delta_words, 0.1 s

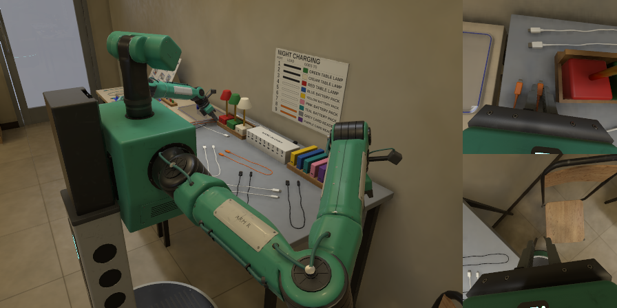R 323 506 691, 25 97 0, -2 0 -100, 25. L -84 708 1847, 51 82 24, 43 0 -90, 12. Base. Camera 723, 0 45 89, 100 -1 0

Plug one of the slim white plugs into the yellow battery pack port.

R right 0 L left 8 up 9 near 5 close 12
